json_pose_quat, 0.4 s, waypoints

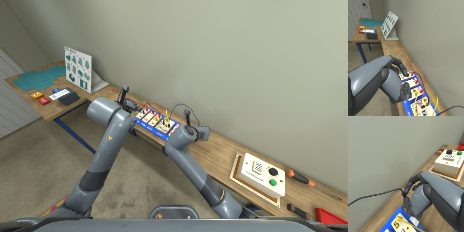R 496 -129 121, 72 5 -69, -10 -98 -18, 0, tips 16 36 108, 25 56 110, 6 45 62, -14 44 56. L 545 178 227, 46 -55 -70, -64 -75 16, 7, tips 17 -30 108, 25 -63 109, 6 -44 75, -13 -40 67. Base. Head 0 48. Camera 129 0 622, 67 0 -74, 0 -100 0
{"right": {"position": [0.496, -0.129, 0.121], "rotation": [0.062, -0.916, 0.083, -0.388], "gripper": 0.000, "thumb": [0.016, 0.036, 0.108], "index": [0.025, 0.056, 0.110], "middle": [0.006, 0.045, 0.062], "ring": [-0.014, 0.044, 0.056]}, "left": {"position": [0.545, 0.178, 0.227], "rotation": [0.202, 0.874, -0.292, 0.332], "gripper": 0.007, "thumb": [0.017, -0.030, 0.108], "index": [0.025, -0.063, 0.109], "middle": [0.006, -0.044, 0.075], "ring": [-0.013, -0.040, 0.067]}, "base": [0.000, 0.000, 0.000], "head": [-0.001, 0.836]}

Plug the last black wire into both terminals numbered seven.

{"right": {"position": [0.490, -0.100, 0.116], "thumb": [0.019, 0.049, 0.101], "index": [0.024, 0.043, 0.102]}, "left": {"position": [0.545, 0.177, 0.227], "thumb": [0.017, -0.030, 0.107], "middle": [0.006, -0.043, 0.074]}}
